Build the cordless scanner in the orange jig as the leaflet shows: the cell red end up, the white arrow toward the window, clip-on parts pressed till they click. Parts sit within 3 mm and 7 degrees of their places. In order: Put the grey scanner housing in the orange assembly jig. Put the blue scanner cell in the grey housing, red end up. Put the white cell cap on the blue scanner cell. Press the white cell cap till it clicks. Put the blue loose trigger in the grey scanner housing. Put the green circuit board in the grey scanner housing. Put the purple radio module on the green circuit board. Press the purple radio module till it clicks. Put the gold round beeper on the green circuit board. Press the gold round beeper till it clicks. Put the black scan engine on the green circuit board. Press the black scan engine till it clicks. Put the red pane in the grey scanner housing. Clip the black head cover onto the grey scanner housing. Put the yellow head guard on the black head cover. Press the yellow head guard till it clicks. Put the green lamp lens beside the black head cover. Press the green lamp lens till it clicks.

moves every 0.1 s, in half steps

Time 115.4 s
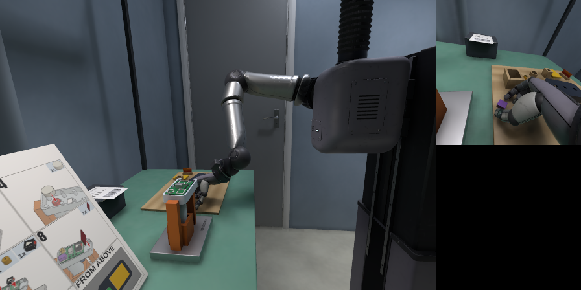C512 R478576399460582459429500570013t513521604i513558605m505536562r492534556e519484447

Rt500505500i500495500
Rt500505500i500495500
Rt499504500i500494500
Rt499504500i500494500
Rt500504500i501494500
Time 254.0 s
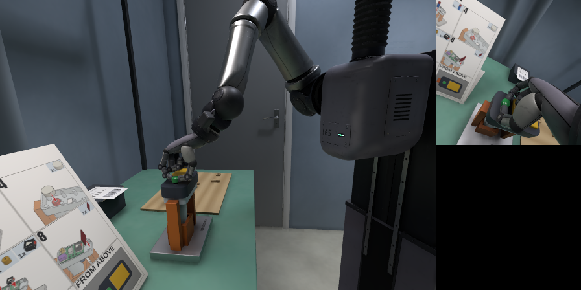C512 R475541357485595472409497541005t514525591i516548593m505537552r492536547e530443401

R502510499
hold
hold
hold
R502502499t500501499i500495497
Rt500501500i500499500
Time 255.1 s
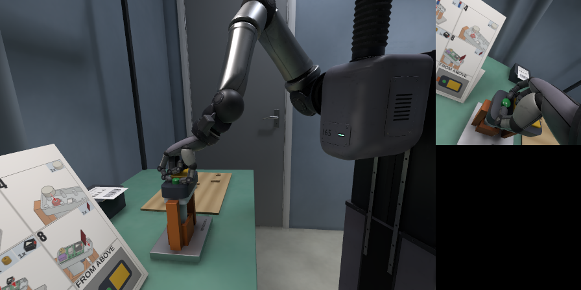C512 R475542357485595472409497541012t514521590i515554592m505537553r492536547e529444401

Rt500496501i499503500m500499507r500498505
Rm500499506r500499505
Rm500500505r500499505
R502494499t500501501
R502482499t500502500i500497499m500500501
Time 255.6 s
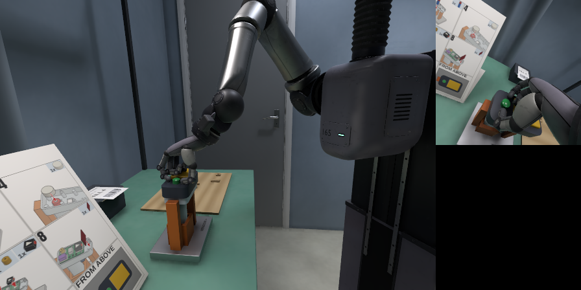C512 R475542358485595472409497541015t514518591i514557592m505537562r492533555e529444401

R501474497t501505499i501494498m500500498r500501498
R502476496500500496500t501507497i501494497m500500497r500500497
R502484496t500501500i499503501m500500501r500500501
Rt500499501i499505502m500500502
R501496497499498498500
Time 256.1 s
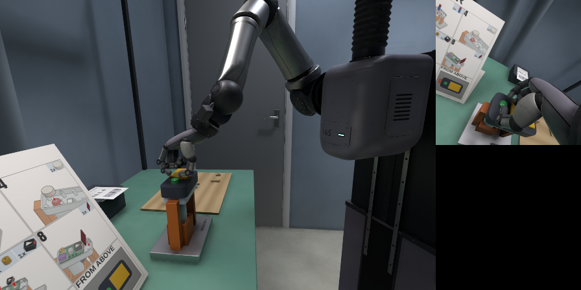C512 R476538357487595472409499541010t514523590i514555591m505536561r492534555e531442403

Rm500500501
hold
R502500499
Rt500505500i500495500
hold
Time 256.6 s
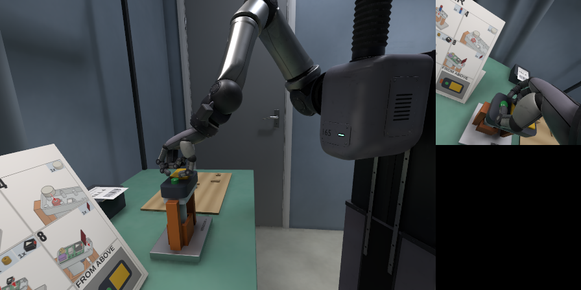C512 R476538357487595472408500540008t514524591i514555592m505536562r492534555e531442403

Ri501495500
Ri501494500
Rt500501500
Rt500501500
Rt500502500
Rt500503500
Rt500500499i500498499
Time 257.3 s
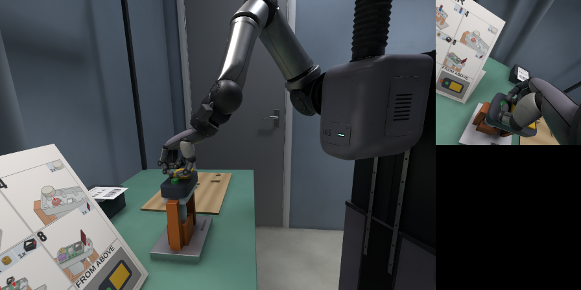C512 R476538357487595472408500540001t514529591i516548592m505536562r492534555e531442403

Rt501505497i501494497m500500499r500500499
Rt500501499i500498499m500500501r499500500
Rt501506498i501495498m500500499r500500499
R502502499t500500502i500503502m500500501r500500501
R502508499
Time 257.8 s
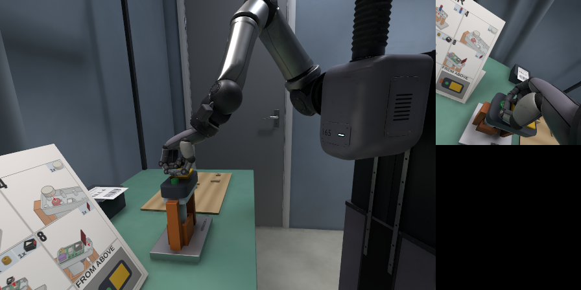C512 R476538357487595472408500540000t515533589i516544591m505536562r492534555e531442403

R502514499i499503501
R500518500
R500518500
R500522500i500501500
R500524500t499499501i500501501
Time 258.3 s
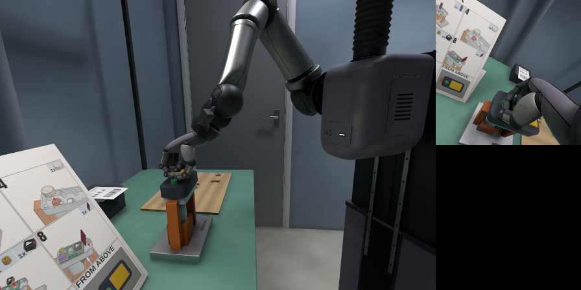C512 R476540357487595471408499540000t516532589i516546590m505536563r492534556e529443402

hold
Rt499503500i500497500m500500499r500500499
Rt500508497i501493497m500500497r500500497
R500516500t501513494i502488494
R500508500m500500497
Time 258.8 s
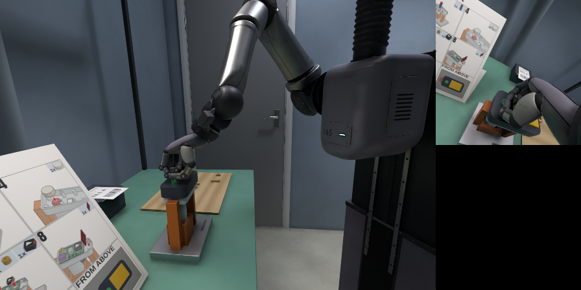C512 R476541357486595471408499540000t516535587i516544588m506536560r492534553e529443402

R500502500t500510496i501491497m500500497r500500498
R499502498t500509496i501492497r500500498
Rt500507497i501494498m500500497r500500498
Rt498497502i499504503m500500505r500500504
hold
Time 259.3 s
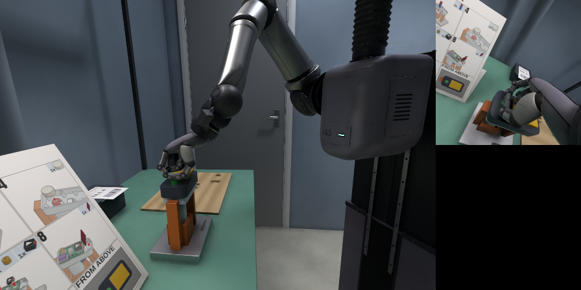C512 R476540357487595472408500540000t517535589i519543589m506536558r492534552e529443402

hold
Rt498496502i498503501
Ri498503502
R500500500t498495503
hold
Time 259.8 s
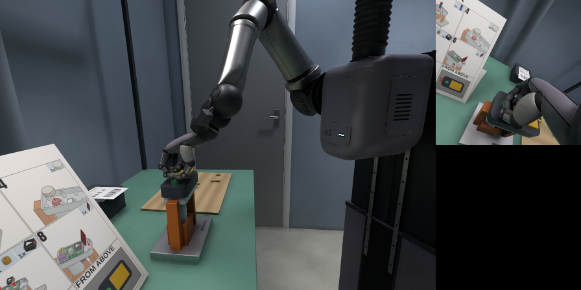C512 R475540357487595472408500540000t515534589i516546591m506536563r492534556e530443402

Ri499503502
Rt499496503i499503502
Rt499496503
R502502499t499490502i498508501
R502498499t498480502i496518500
R502494499t498470500i497521498
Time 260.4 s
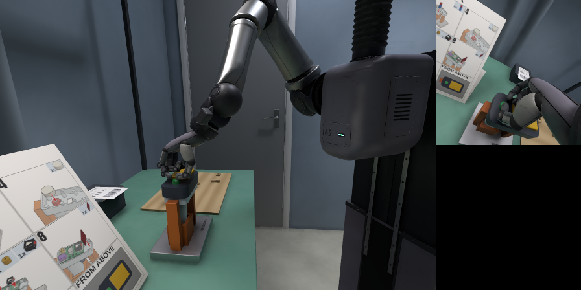C512 R475540357487595472408500540007t514526590i514555593m506536563r492534556e530443402

R502492499t497473498i498513499
R502486499t500493498
R502480499t500504499
R498468501497500502500t501507499
R485448507489500505500
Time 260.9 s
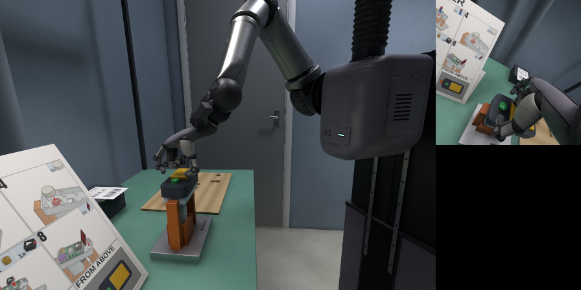C512 R475537357487595471408500540031t512509591i513569592m506536563r492534556e531441404

R474432515479500509500
R460430523473500513500
R454440528467500515500
R451452527465500516500
R456464524468500513500
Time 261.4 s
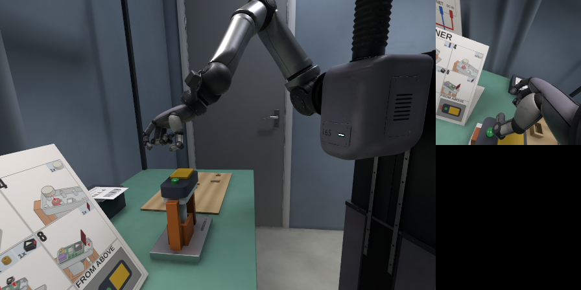C512 R467523361480586453408500540029t513511591i513569592m506536563r492534556e533439418

R468474516476500511500
R478482510485500507500
hold
R497494499497500502500
hold
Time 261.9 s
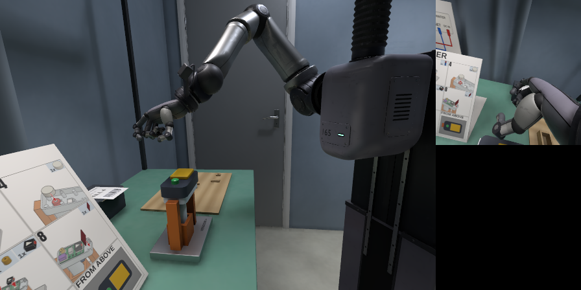C512 R462519363475579443408500540029t513511591i513569592m506536563r492534556e532442426

hold
R502500499
hold
hold
hold
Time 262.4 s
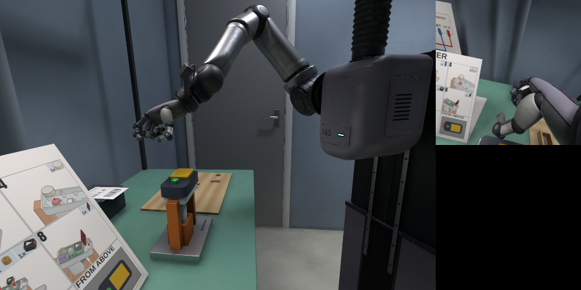C512 R462519363475579443408500540029t513511591i513569592m506536563r492534556e532442427

hold
hold
hold
hold
hold
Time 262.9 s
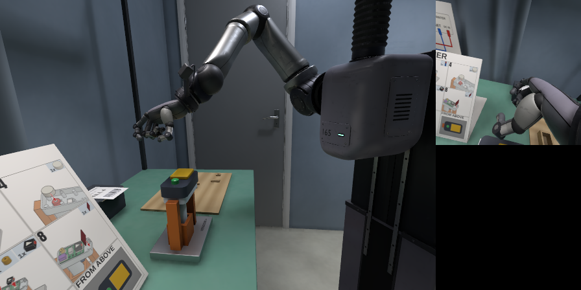C512 R462519363475579443408500540029t513511591i513569592m506536563r492534556e532442427

done
